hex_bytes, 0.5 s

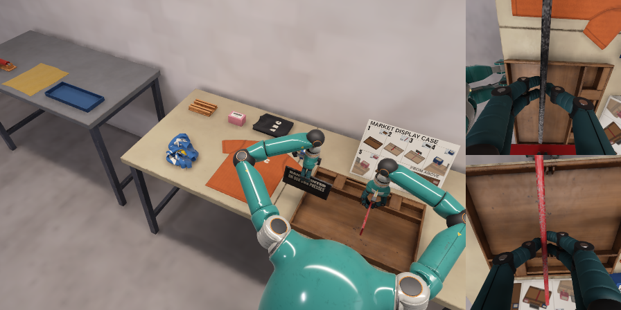R 574 1189 880, 0 100 0, -88 0 48, 2, tips 0 -9 145, 12 10 146, -12 10 147. L 318 1156 1011, 0 100 0, 49 0 87, 2, tips 0 8 145, 12 -11 146, -12 -10 146. Base. Camera 2176, -1 71 71, 100 1 0

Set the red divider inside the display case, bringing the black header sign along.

80592CA82800800800FFF800800800800800800800800800800800800800800800FFF800800800800800800800800800800800800
